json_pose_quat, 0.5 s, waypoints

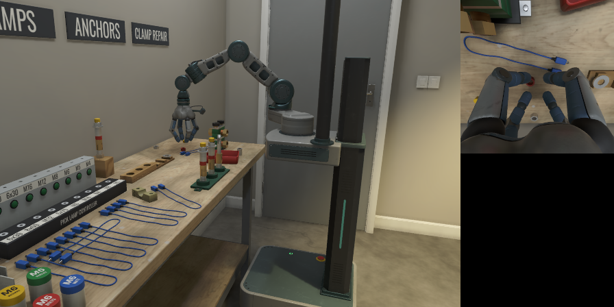R 591 20 69, -1 0 -100, 70 72 0, 40, tips 0 -30 157, 29 0 157, 0 29 158, -30 0 158. Base. Camera -161 1585 452, 30 -92 -26, -95 -32 1
{"arm": {"position": [0.591, 0.020, 0.069], "rotation": [0.003, -0.377, -0.926, 0.001], "gripper": 0.040, "thumb": [0.000, -0.030, 0.157], "index": [0.029, 0.000, 0.157], "middle": [0.000, 0.029, 0.158], "ring": [-0.030, 0.000, 0.158]}, "base": [0.000, 0.000, 0.000]}

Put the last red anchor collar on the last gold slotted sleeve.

{"arm": {"position": [0.607, 0.000, 0.044], "rotation": [0.000, -0.378, -0.926, 0.001]}}
